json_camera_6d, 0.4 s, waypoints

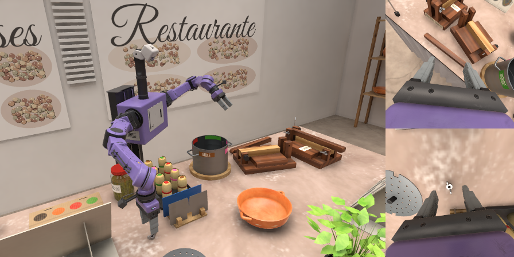R -162 363 967, 3 93 37, -61 -28 74, 60. L 228 -144 1668, 64 76 -5, -46 33 -82, 70. Base. Camera 752, -3 -93 -37
{"right": {"position": [-0.162, 0.363, 0.967], "rotation": [-0.793, 0.244, -0.558, -0.609, -0.276, 0.744], "gripper": 0.060}, "left": {"position": [0.228, -0.144, 1.668], "rotation": [0.608, -0.553, -0.570, -0.464, 0.335, -0.820], "gripper": 0.070}, "base": [0.000, 0.000, 0.000]}

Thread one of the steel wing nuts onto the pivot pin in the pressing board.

{"right": {"position": [-0.157, 0.411, 0.986], "rotation": [-0.773, 0.254, -0.581, -0.633, -0.265, 0.727], "gripper": 0.060}, "left": {"position": [0.228, -0.144, 1.669], "rotation": [0.608, -0.553, -0.570, -0.464, 0.335, -0.820], "gripper": 0.070}, "base": [0.000, 0.000, 0.000]}
